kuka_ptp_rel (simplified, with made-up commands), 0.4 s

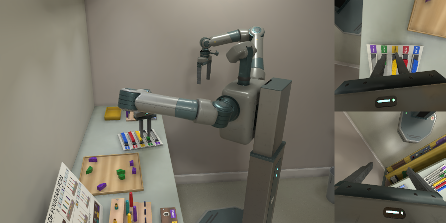R joints -18 132 29 116 -52 78 -141, 470 -359 304, 0 0 -100, 0 100 0, 128. L joints 105 39 -112 112 -84 74 -139, 564 194 71, 1 0 -100, 47 88 0, 35. Torso joints 647. Base. Camera -452 1459 886, 52 -77 -38, -83 -56 0

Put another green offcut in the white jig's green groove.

R: PTP_REL {A1 -0.12, A2 -0.01, A3 -0.03, A4 -0.01, A5 -0.07, A6 -0.09, A7 -0.02}
L: PTP_REL {A1 2.72, A2 11.92, A3 -2.55, A4 4.97, A5 -1.16, A6 1.84, A7 12.43}
